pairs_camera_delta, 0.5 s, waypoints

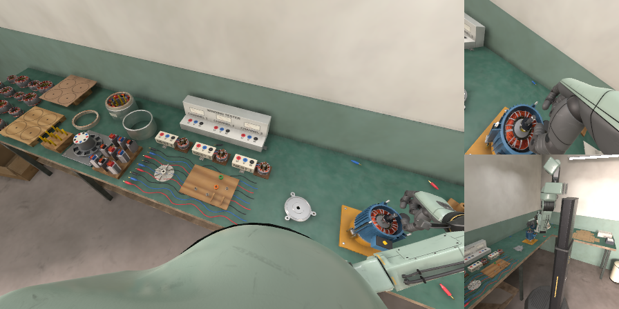R 579 205 705, -5 54 84, 36 -78 52, 20, tips 22 28 129, 23 83 131, 8 52 89, -13 48 79. Base. Head 19 54. Camera 923, 0 -58 -81

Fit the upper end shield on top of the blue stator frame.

position x=+0 y=-1 z=+0 rotation rx=+0.0 ry=+0.1 rz=+0.0 grip=+16 thumb thumb_x=+0 thumb_y=-14 thumb_z=+11 index index_x=-1 index_y=+22 index_z=+5 middle middle_x=-1 middle_y=+9 middle_z=+17 ring ring_x=+0 ring_y=+1 ring_z=+9 | base forward=+0 left=+0 turn_left=+0.0 | head pan=-0.2 tilt=+0.0
